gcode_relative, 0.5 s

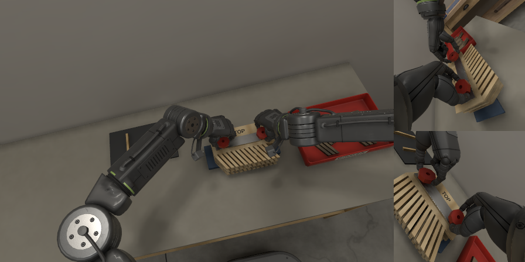R 554 -64 120, -2 0 -100, 95 32 -2, 18, tips 14 20 104, 13 63 105, 5 38 53, -8 35 48, -18 35 43. L 556 58 121, 0 2 -100, -14 99 2, 19, tips 15 -18 105, 12 -61 105, 5 -37 53, -8 -34 48, -18 -34 44. Base. Camera 268 114 814, 44 2 -90, -19 -97 -11

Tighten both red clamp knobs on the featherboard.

T1 G91 G1 X0.5 Y1.3 Z0.8 A0.2 B-0.1 C-25.1 S4.4
T1 M100 (thumb) -0.5 -10.0 3.2
T1 M100 (index) -1.2 11.5 3.8
T1 M100 (ring) 0.5 1.2 -1.2
T2 G91 G1 X-1.2 Y-0.2 Z0.3 A-0.3 B0.3 C-25.1 S4.3
T2 M100 (thumb) 1.8 6.7 2.0
T2 M100 (index) -1.1 -9.6 2.3
T2 M100 (ring) 0.4 -0.4 -0.3
T2 M100 (little) -0.3 -1.1 0.0
